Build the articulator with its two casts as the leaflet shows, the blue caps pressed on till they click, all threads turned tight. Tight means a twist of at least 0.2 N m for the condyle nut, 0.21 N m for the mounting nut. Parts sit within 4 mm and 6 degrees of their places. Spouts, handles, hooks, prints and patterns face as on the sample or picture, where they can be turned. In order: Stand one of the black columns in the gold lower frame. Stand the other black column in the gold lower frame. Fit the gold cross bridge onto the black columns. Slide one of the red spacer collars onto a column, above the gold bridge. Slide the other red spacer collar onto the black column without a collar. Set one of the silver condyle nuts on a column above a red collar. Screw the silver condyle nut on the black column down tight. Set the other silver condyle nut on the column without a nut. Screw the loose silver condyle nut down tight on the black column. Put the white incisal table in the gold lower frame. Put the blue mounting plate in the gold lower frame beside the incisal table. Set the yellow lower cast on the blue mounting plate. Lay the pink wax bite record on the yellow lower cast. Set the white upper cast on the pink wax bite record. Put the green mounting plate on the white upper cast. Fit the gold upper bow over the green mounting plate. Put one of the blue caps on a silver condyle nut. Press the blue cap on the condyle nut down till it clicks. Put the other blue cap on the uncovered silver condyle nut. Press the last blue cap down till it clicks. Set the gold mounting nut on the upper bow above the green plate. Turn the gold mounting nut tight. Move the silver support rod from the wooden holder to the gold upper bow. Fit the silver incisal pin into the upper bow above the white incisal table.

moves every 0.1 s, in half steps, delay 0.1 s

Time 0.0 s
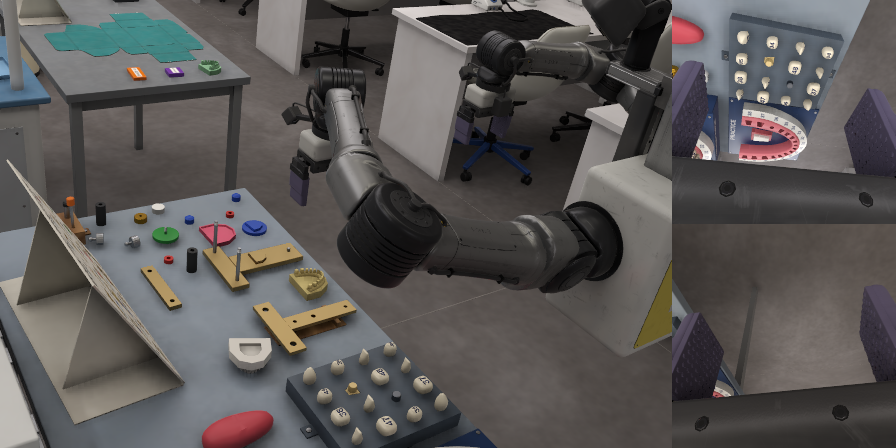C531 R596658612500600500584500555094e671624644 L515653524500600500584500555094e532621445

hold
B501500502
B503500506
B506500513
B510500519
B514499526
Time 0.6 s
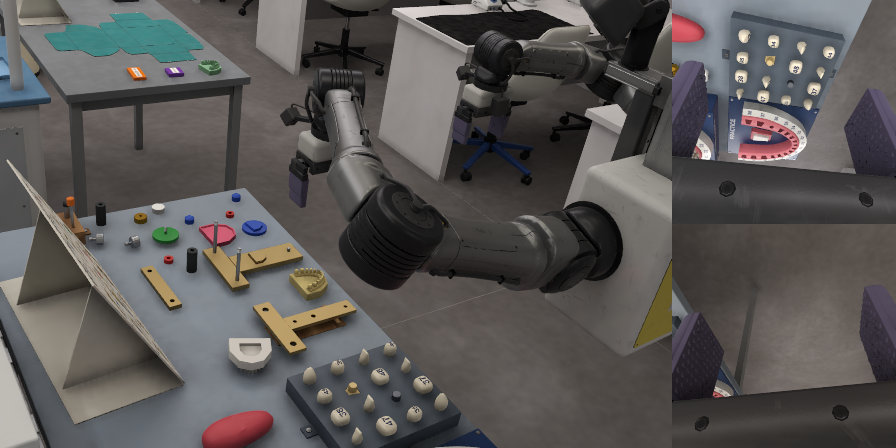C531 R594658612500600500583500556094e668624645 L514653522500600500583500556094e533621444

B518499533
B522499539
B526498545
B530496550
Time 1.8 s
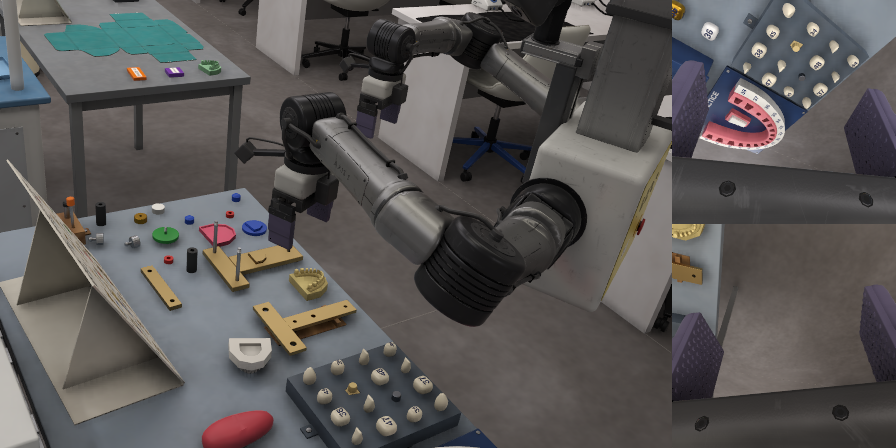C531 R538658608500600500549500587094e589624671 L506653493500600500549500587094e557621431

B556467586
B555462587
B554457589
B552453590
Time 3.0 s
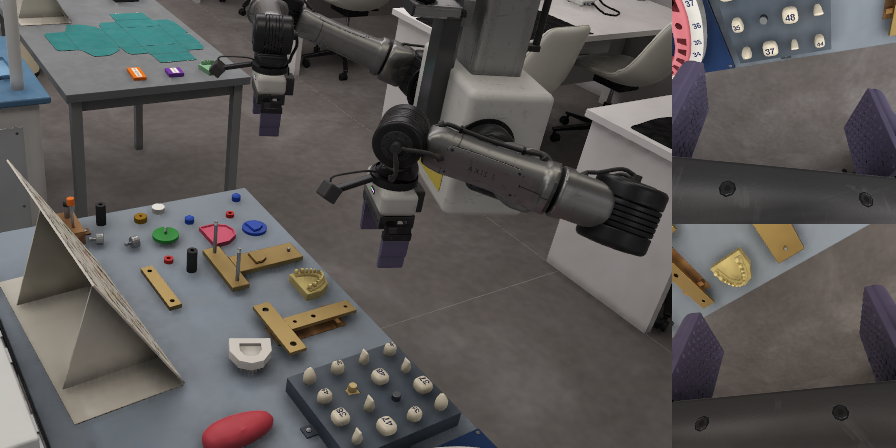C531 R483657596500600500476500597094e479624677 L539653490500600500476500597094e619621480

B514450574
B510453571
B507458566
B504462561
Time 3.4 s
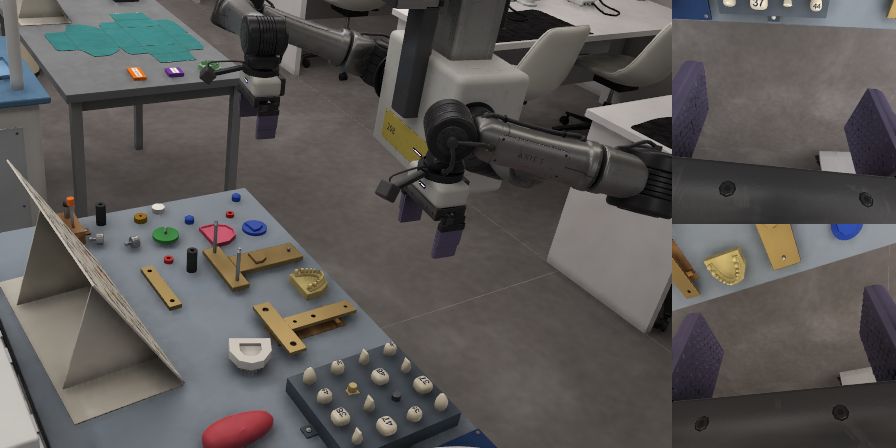C531 R480658592500600500454500589094e455624667 L560653502500600500454500589094e642621514

B502466555
B501470550
B500474545
B499478539
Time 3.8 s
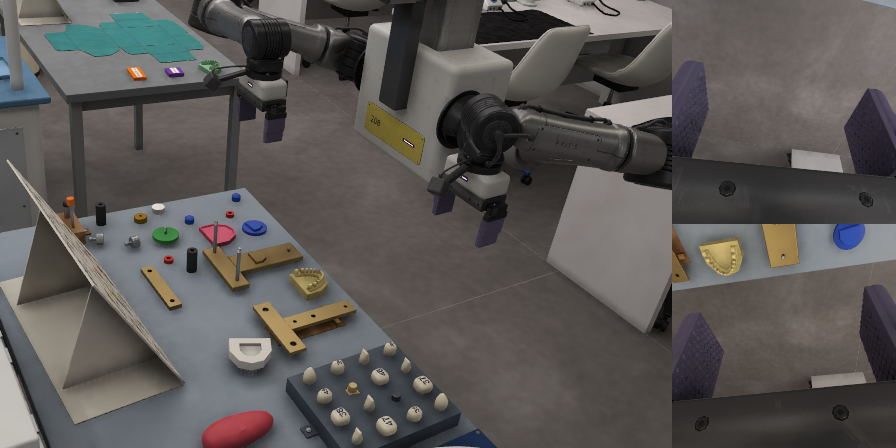C531 R482658589500600500442500581094e448624662 L573653511500600500442500581094e651621531

B498482533
B498486526
B499490520
B499493513
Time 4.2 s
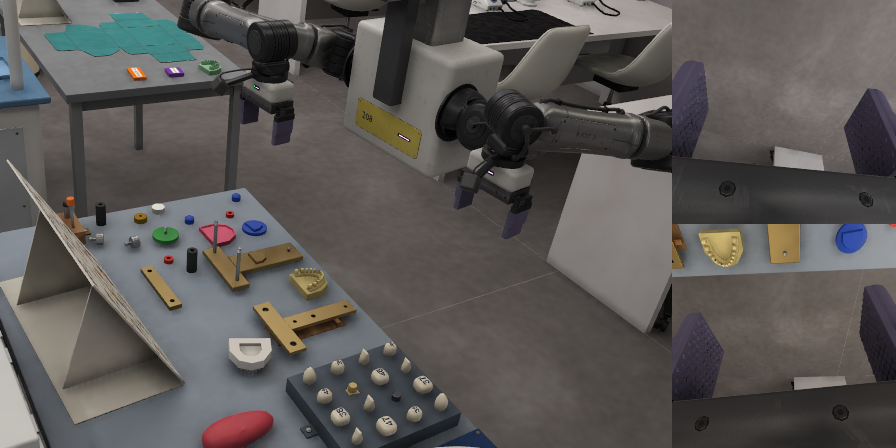C531 R485658587500600500434500575094e443624656 L583653519500600500434500575094e659621546

B499497507
hold
hold
hold
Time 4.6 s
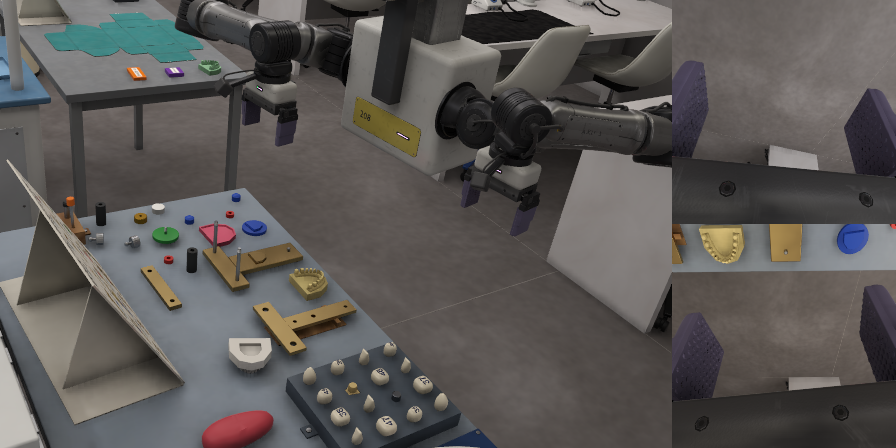C531 R486658586500600500432500573094e443624654 L586653520500600500432500573094e661621550

hold
hold
hold
R486524496500496500500
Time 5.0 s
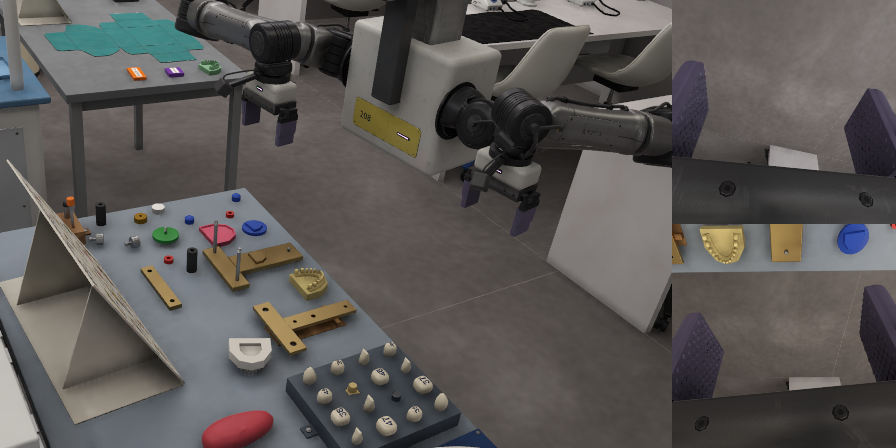C531 R486658586500600500432500573094e443624654 L586653520500600500432500574094e661621550

R472552493500492500500
R458580489500488500500
R452590485500486500500
R448600483500484500500
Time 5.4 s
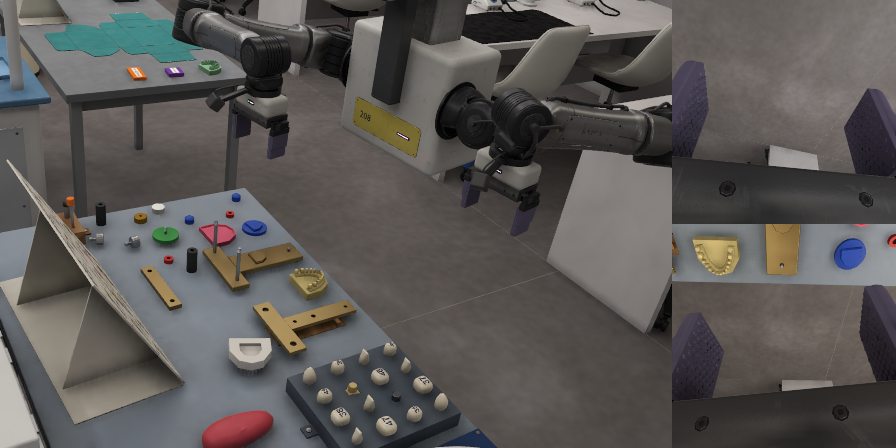C531 R481667585500600500428500570094e440630655 L586653520500600500432500574094e661621550

R448600483498484500500
R446600485498484500500
R448598485500484500460
R448598483500484500460e496546502
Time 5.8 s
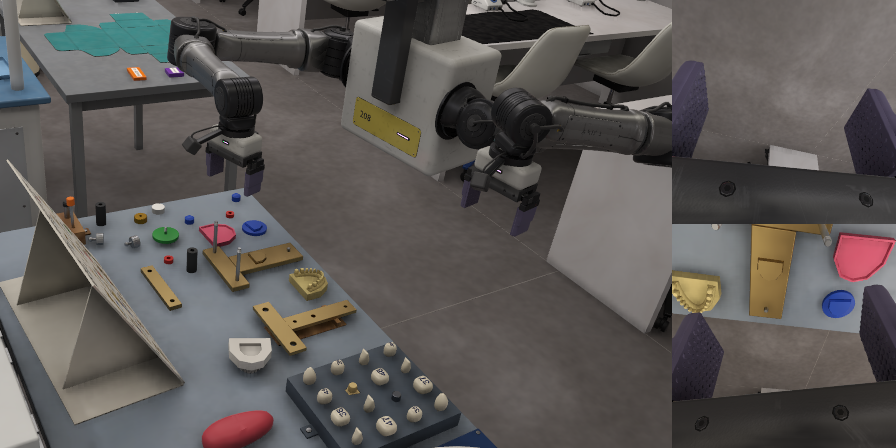C531 R470687582500600500421500561094e437643657 L586653520500600500432500574094e661621550

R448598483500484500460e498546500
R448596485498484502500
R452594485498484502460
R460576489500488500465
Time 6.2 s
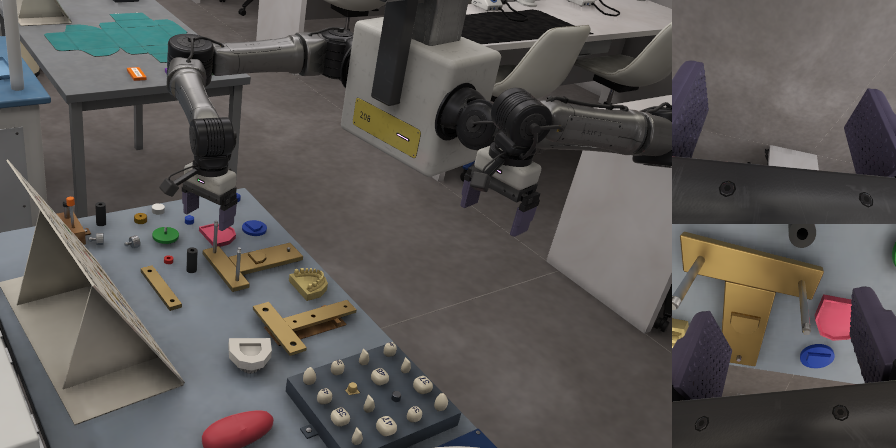C531 R459708578500600500414500552077e437653657 L586653520500600500432500574094e661621550

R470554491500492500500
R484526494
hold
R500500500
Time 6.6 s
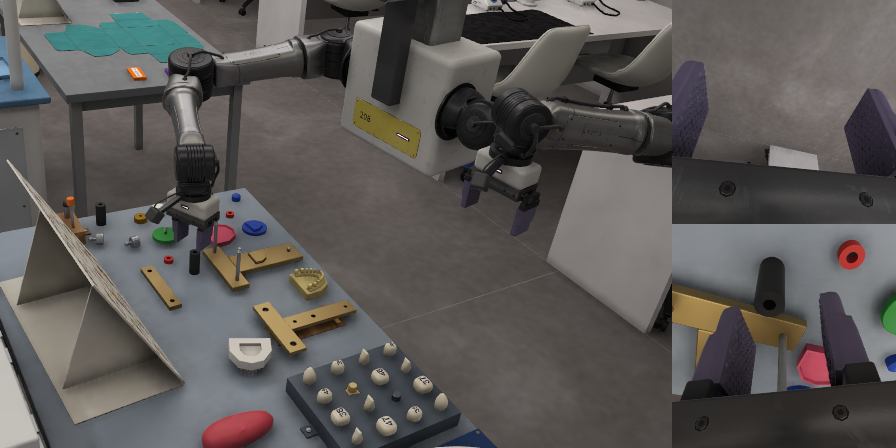C531 R453720576500600500411500546042e438660656 L586653520500600500432500574094e661621550

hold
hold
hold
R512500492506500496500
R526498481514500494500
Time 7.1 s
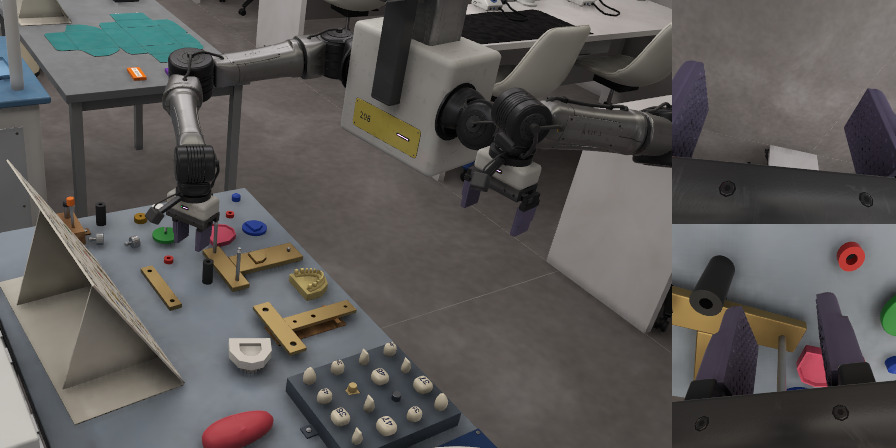C531 R453720576500600500411500546042e438660656 L586653520500600500432500574094e661621550

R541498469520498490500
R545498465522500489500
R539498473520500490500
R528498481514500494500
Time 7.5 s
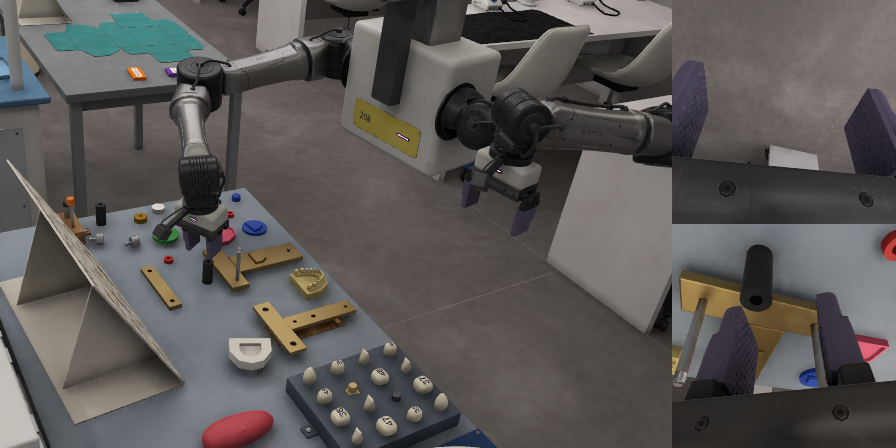C531 R461719570507599514411500546042e444661645 L586653520500600500432500574094e661621550

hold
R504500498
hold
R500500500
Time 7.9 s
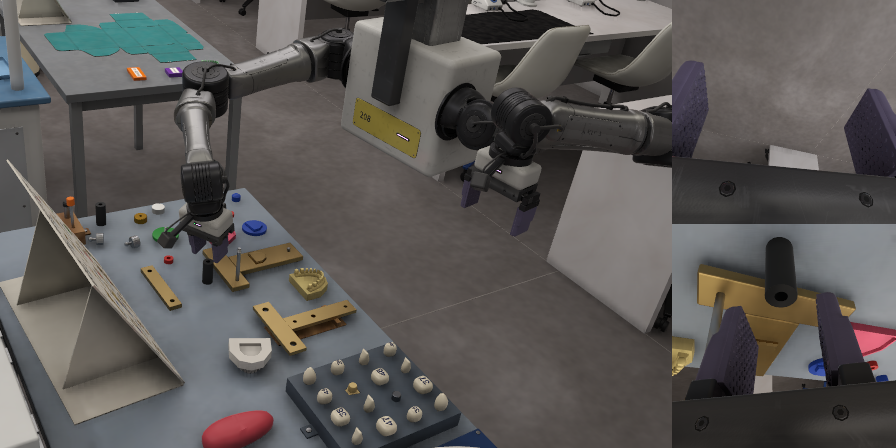C531 R463719569509598518411500546042e448661640 L586653520500600500432500574094e661621550

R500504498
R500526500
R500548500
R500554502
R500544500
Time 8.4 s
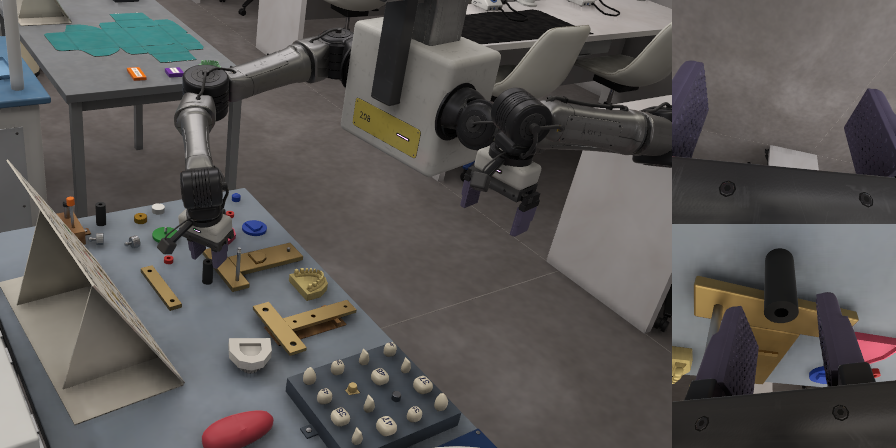C531 R463724569509598518411500546042e449664640 L586653520500600500432500574094e661621550

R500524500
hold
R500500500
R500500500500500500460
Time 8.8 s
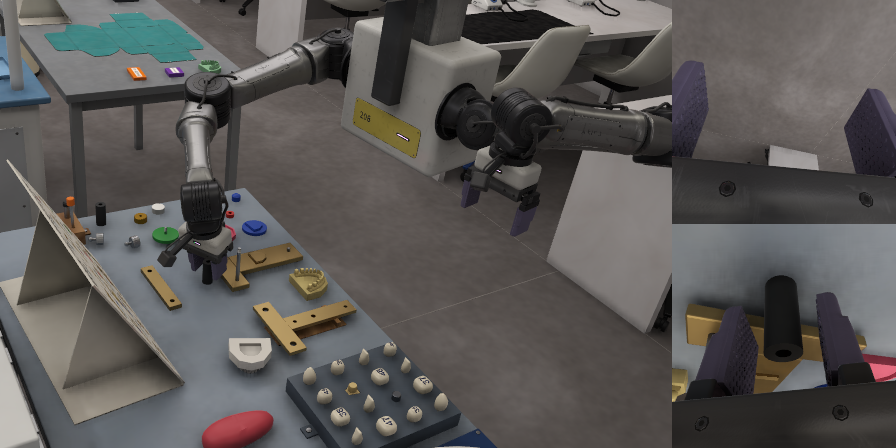C531 R463730569509598518411500546042e450667640 L586653520500600500432500574094e661621550

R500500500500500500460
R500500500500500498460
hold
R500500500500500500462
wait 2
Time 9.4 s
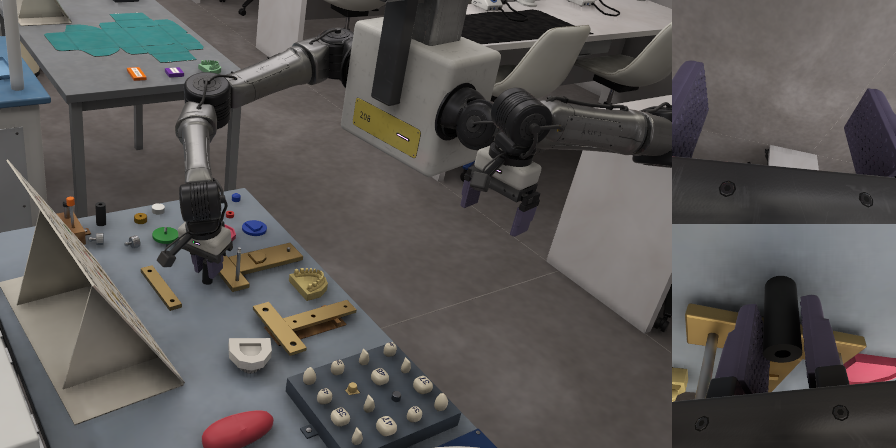C531 R463730569510598518411501546022e450667640 L586653520500600500432500574094e661621550

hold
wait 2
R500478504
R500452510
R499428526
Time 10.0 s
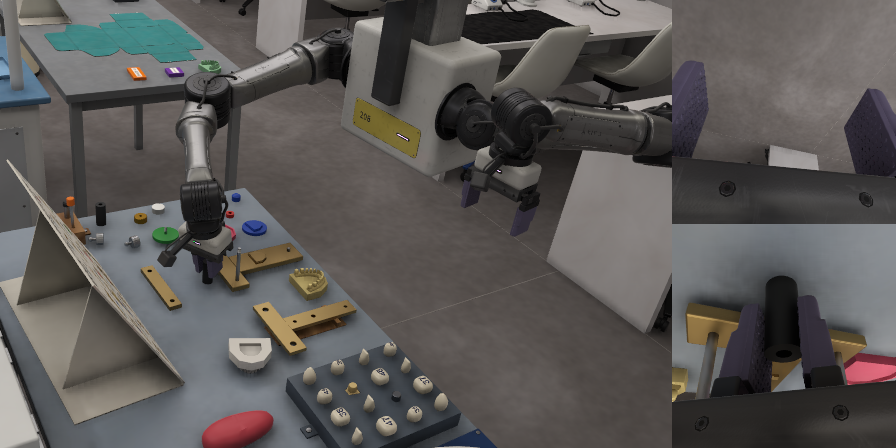C531 R464729569510598518411500546021e449667640 L586653520500600500432500574094e661621550

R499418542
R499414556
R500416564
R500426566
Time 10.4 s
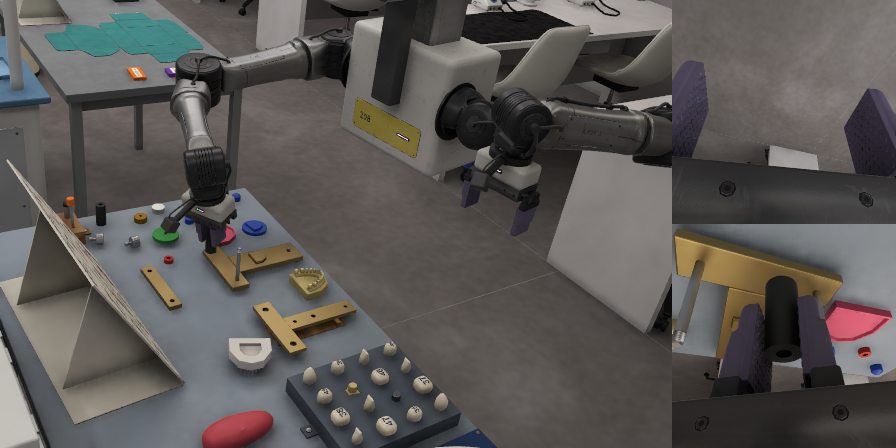C531 R464713577509598517411500546021e442658648 L586653520500600500432500574094e661621550

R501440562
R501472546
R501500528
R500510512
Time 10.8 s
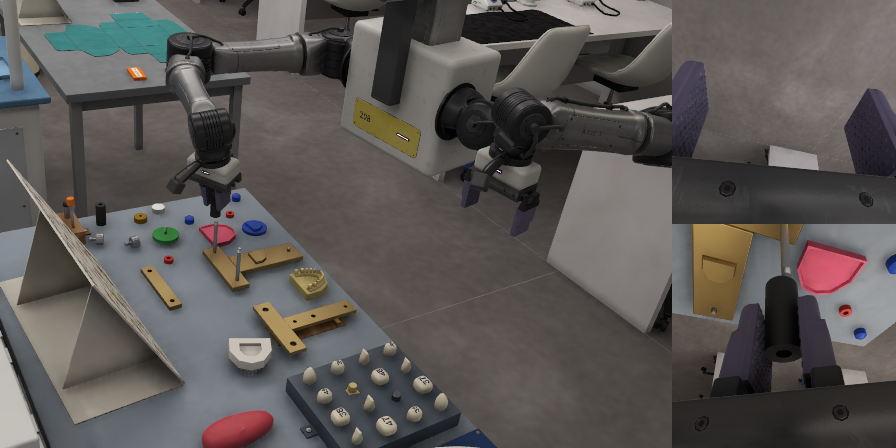C531 R464701589509598517411500546021e436651659 L586653520500600500432500574094e661621550

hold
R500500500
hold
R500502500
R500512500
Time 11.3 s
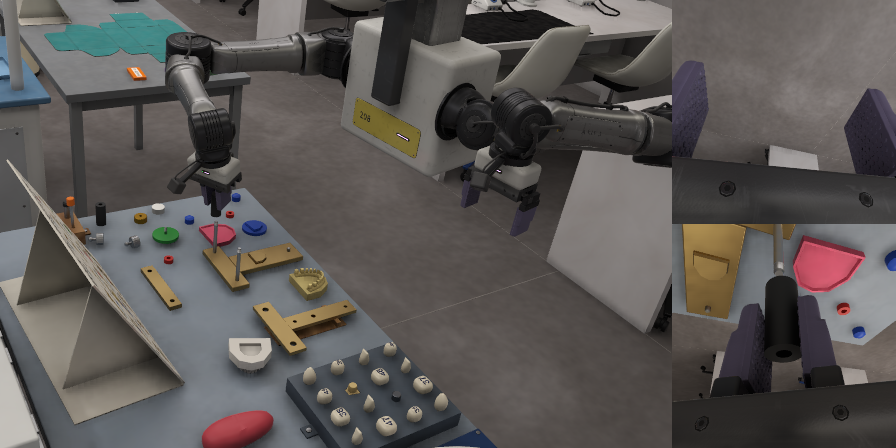C531 R464702590510598518411500546021e435652660 L586653520500600500432500574094e661621550

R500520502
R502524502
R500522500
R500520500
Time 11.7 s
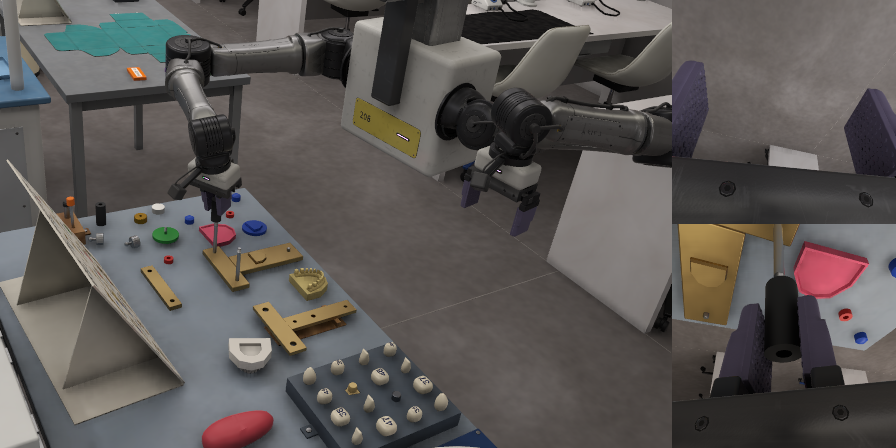C531 R464706591510598518411500546021e435654660 L586653520500600500432500574094e661621550

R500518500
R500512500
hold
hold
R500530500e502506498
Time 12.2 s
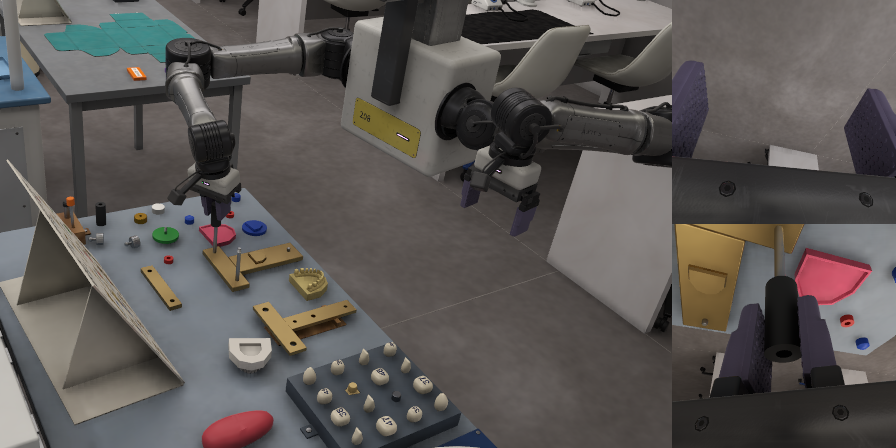C531 R464708590510598518411501546021e435656660 L586653520500600500432500574094e661621550

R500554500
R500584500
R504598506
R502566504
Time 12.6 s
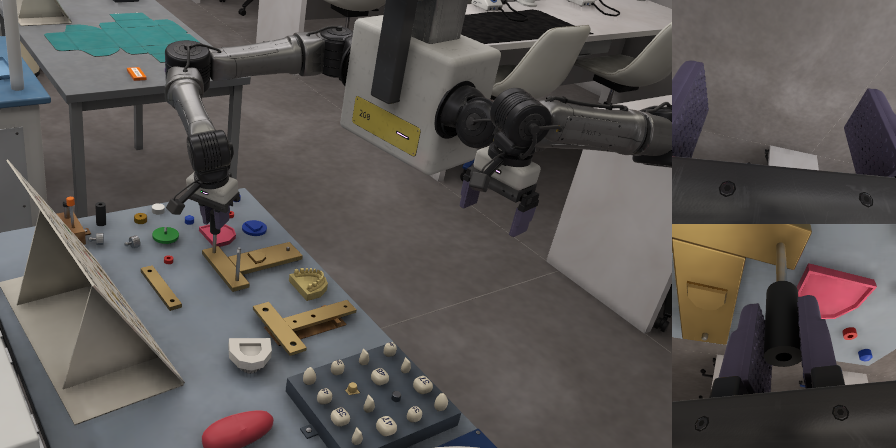C531 R464716590510598518411501546021e436659659 L586653520500600500432500574094e661621550

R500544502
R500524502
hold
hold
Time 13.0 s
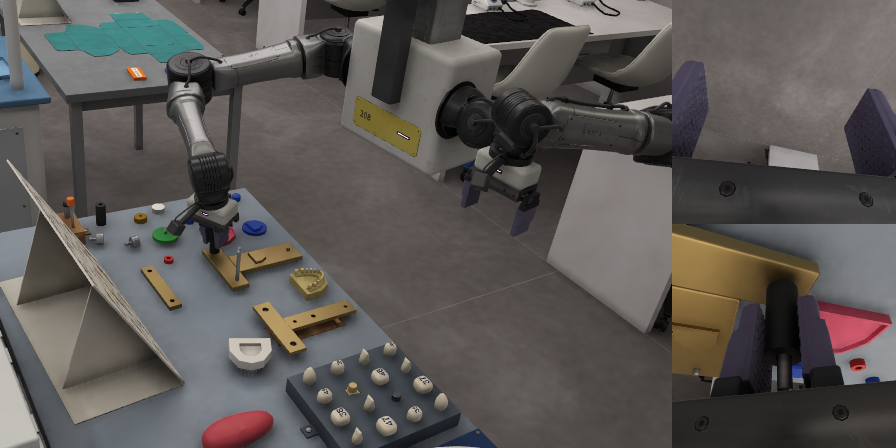C531 R464726590509598517411501546021e437664659 L586653520500600500432500574094e661620550

R500500502502500500512
hold
hold
hold
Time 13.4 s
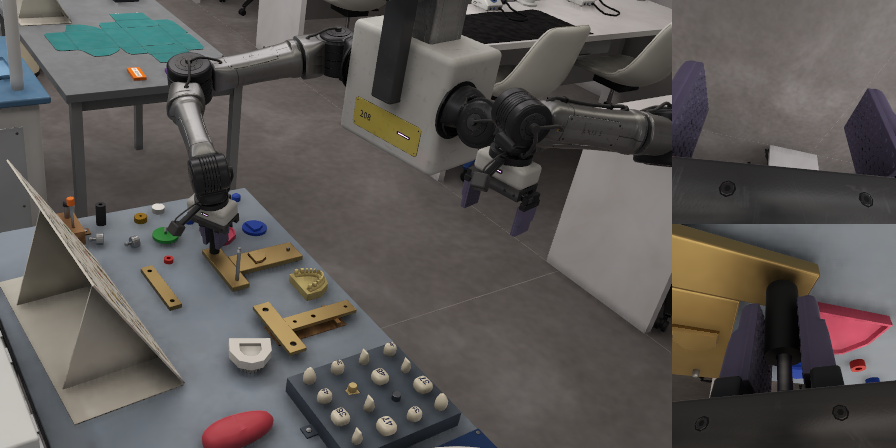C531 R464726590509598518411500545025e437664659 L586653520500600500432500574094e661620550

hold
hold
R500496500
R500476500
R500452500500502500509
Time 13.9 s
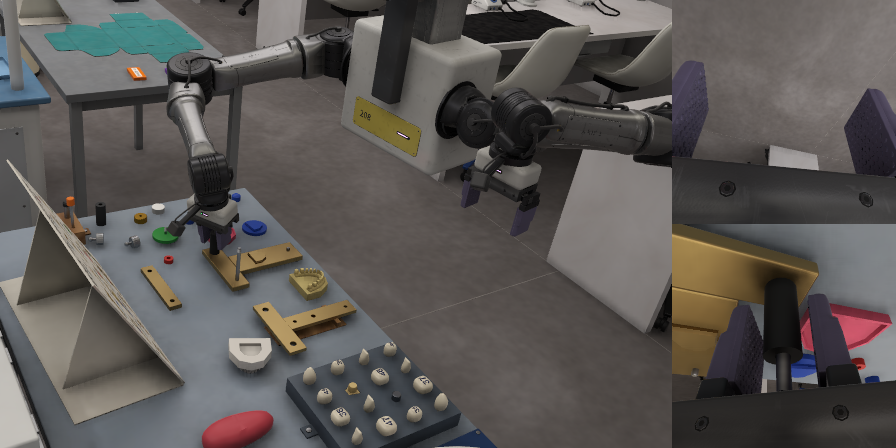C531 R464726591509598518411500546033e437664659 L586653520500600500432500574094e661620550

R496428498498508500500
R490420502496516502500
R468430509494522502500
R440452519494526504500
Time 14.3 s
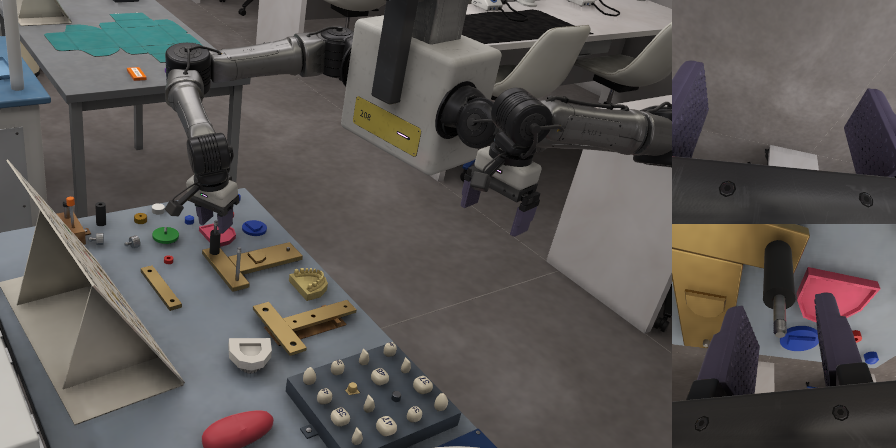C531 R463713590510598516414500550042e435657661 L586653520500600500432500574094e661620550

R415480526496528504500
R401500530494530504500
R395516533494532506500
R395522535494532506500
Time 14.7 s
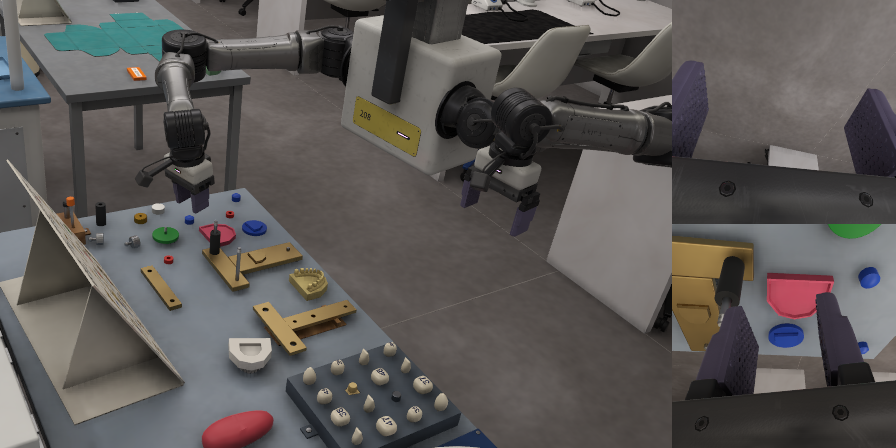C531 R447707595510599510425501566042e431654671 L586653520500600500432500574094e661620550

R395524533494532506500
R395526533494530508500
R395528533496530508500
R397528535496532508500e495506528
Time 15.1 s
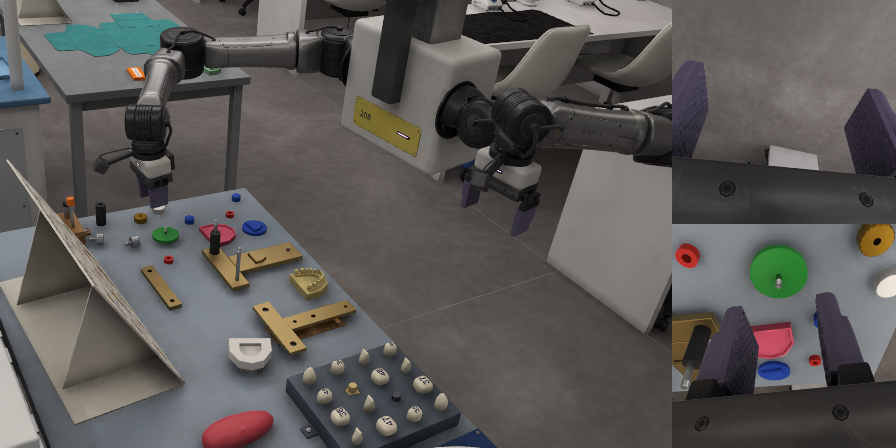C531 R426712602507600504442501582042e428657681 L586653520500600500432500574094e661620550

R397528533496532508500e496504520
R401526530496530508500
R421522524498524506500
R444516517498518506500
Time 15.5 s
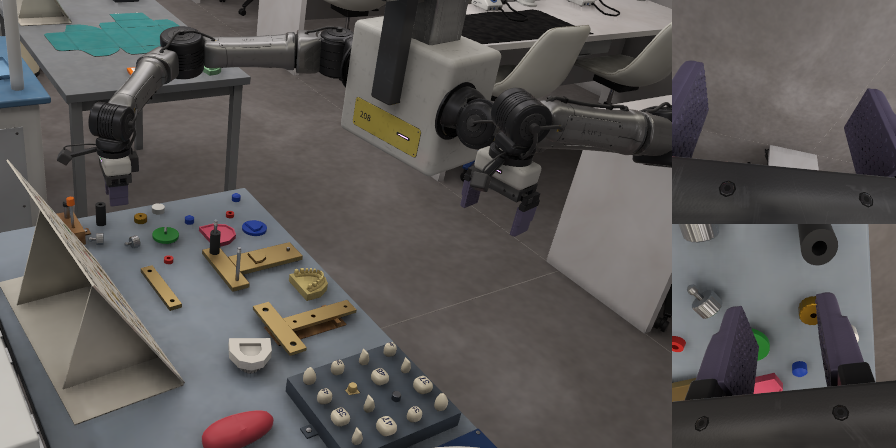C531 R404718609502600501462500592042e427658686 L586653520500600500432500574094e661621550

R470508509
hold
hold
hold
